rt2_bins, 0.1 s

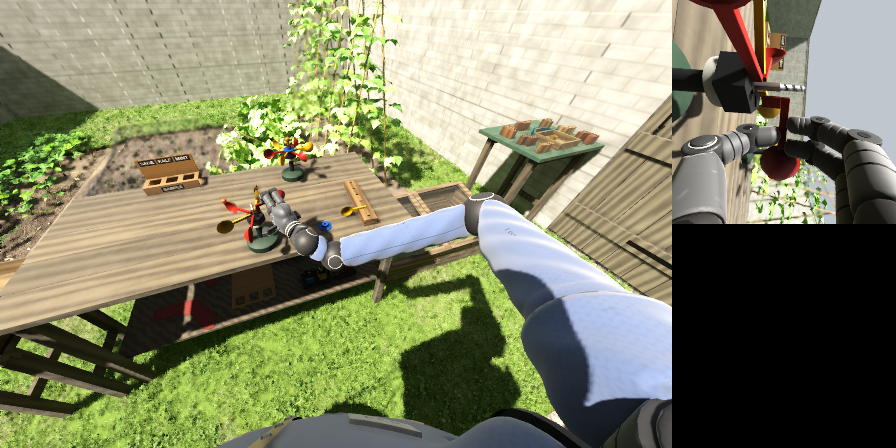R 789 213 1002, 81 59 -3, 2 2 100, 5, tips 0 -16 159, 15 12 160, -15 11 160. Base. Camera 139 -8 1508, 72 -3 -70, -5 -100 0

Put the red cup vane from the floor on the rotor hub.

0 128 128 127 128 128 128 255 128 128 128 128 128 128 128 128 128 128 128 128
